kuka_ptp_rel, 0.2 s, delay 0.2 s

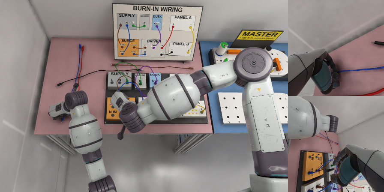R joints 114 15 -112 116 48 -82 69, 608 94 227, 26 -42 -87, 85 52 0, 33, tips 21 31 153, 34 84 155, 9 85 155. L joints 38 10 2 84 -29 -103 71, 714 441 -1, -1 0 -100, -7 -100 0, 0, tips 24 -45 133, 28 -65 136, 9 -54 87. Torso joints 552. Base. Camera 216 198 1201, 38 -18 -91, -28 -96 7

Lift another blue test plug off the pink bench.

R: PTP_REL {A1 0.02, A2 0.02, A3 0.01, A4 0.06, A5 -0.01, A6 -0.03, A7 0.04}
R: GRIP(32.9)
L: PTP_REL {A1 -0.31, A2 0.07, A3 0.00, A4 0.37, A5 0.07, A6 0.48, A7 0.02}
L: GRIP(4.4)
L: SET_thumb({thumb_x -0.6, thumb_y 9.5, thumb_z 2.3})
L: SET_index({index_x -2.4, index_y -13.1, index_z 1.0})
L: SET_middle({middle_x 0.0, middle_y 0.0, middle_z 4.6})
